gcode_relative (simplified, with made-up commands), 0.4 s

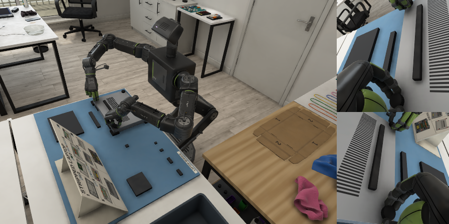R 448 -191 59, 0 -1 -100, 33 94 -1, 19, tips 15 29 124, 24 63 126, 6 64 126, -10 40 64, -21 39 58. L 448 104 57, 0 1 -100, -53 85 0, 18, tips 16 -29 124, 24 -63 125, 6 -63 125, -10 -40 64, -21 -39 58. Base. Camera 782 1019 954, -47 -61 -64, -83 56 7

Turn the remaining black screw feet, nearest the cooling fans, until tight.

T1 G91 G1 X-0.5 Y0.3 Z-0.7 A-0.1 B-0.1 C-31.9 S3.1
T1 M100 (thumb) 0.6 3.1 -0.8
T1 M100 (index) -0.9 -3.5 -0.5
T1 M100 (middle) 0.1 -1.6 -0.3
T1 M100 (ring) 0.1 0.0 -3.2
T1 M100 (little) 0.2 0.3 -2.6
T2 G91 G1 X-0.4 Y0.1 Z0.0 A0.0 B-0.1 C-31.8 S3.4
T2 M100 (index) -0.3 1.2 -0.3
T2 M100 (ring) 0.1 0.1 -2.9
T2 M100 (little) 0.0 -1.2 -2.6
